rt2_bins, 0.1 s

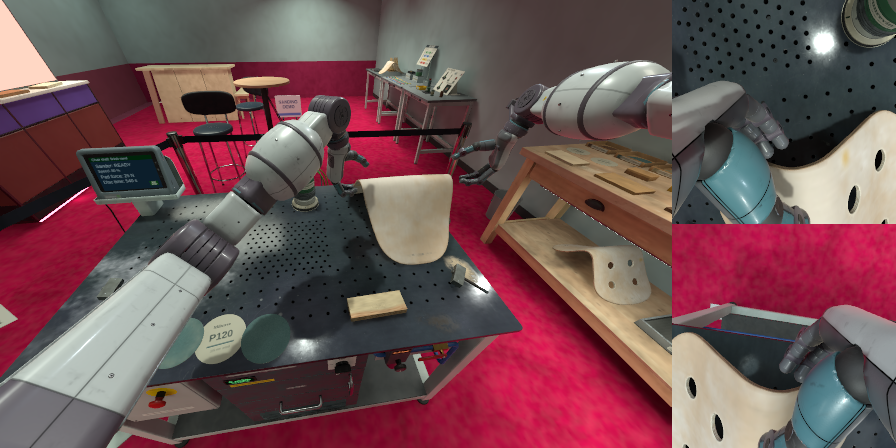R 858 -562 1124, 35 77 -54, -22 -49 -84, 72, tips 21 12 153, 30 104 154, 6 104 155. L 852 -178 1119, 35 -76 -55, 23 -50 83, 72, tips 21 -12 153, 30 -104 154, 6 -104 154. Base. Head -8 40. Camera 177 -11 1492, 75 -10 -65, -14 -99 0

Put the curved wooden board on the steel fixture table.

0 129 131 126 128 128 127 116 128 130 128 128 126 128 128 126 128 131 126 126 127 128 127 116 128 126 128 128 130 128 128 130 128 128 128 128 128 128
